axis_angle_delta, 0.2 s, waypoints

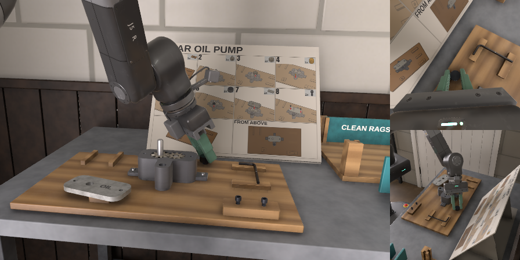R 661 -19 39, 38 -33 -87, -65 -76 0, 24. Camera 33 -207 272, 91 31 -27, 33 -94 3

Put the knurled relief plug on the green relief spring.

position: -0.3 0.1 1.7; rotation: 0.34 -0.94 0.09 0.1; gripper: 0.1
